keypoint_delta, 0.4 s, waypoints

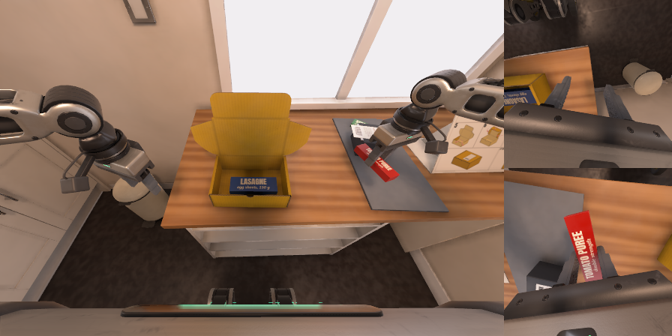R 363 373 322, 0 100 0, -94 0 -33, 33. L -270 358 225, 0 100 0, -94 0 34, 60. Base. Head 0 52. Camera 1309, 0 79 62, 100 0 0

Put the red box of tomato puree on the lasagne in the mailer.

R383498469485500516516499483 L500500500
